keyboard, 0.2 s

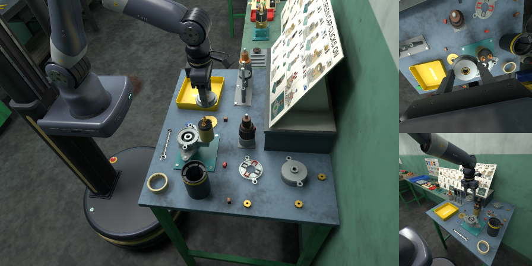R -62 575 631, 0 100 -1, -16 -1 -99, 56. Base. Camera 793, -11 76 64, 99 14 0

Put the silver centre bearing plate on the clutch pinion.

> a37 r2 s24 x6
